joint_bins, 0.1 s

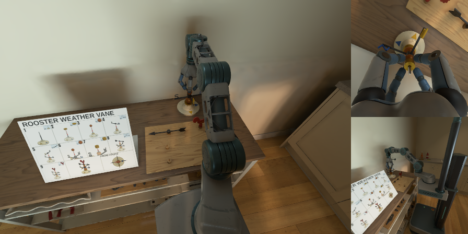R joints 21 -16 43 54 -1 83 -75, 706 -103 167, 0 0 -100, 33 94 0, 35, tips 0 -27 158, 27 0 157, 0 27 157, -28 0 158. Torso joints 572. Base. Head -13 48. Camera 17 145 722, 65 -15 -75, -23 -97 0

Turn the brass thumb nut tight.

135 118 129 126 134 128 81 55 128 128 128 128 128 128 128 128 128 128 128 128 128 128 128 128 128 128
